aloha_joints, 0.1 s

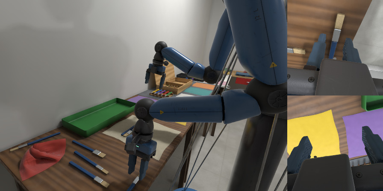R joints -3 -1 119 0 -110 -87, 441 -196 223, 14 1 -99, 99 0 14, 94. L joints 13 -31 110 -10 -76 -100, 222 288 41, 0 17 -98, -100 -3 -1, 34. Torso joints 806. Base. Camera -2 626 456, 50 -80 -32, -84 -54 4
[0.235, -0.549, 1.915, -0.175, -1.328, -1.739, 0.36, -0.056, -0.014, 2.076, -0.002, -1.920, -1.520, 1.00, 0.806, 0.000, 0.000, 0.000]

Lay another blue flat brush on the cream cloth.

[0.240, -0.540, 1.876, -0.180, -1.296, -1.736, 0.36, -0.055, -0.014, 2.075, -0.002, -1.919, -1.521, 1.00, 0.806, 0.000, 0.000, 0.000]
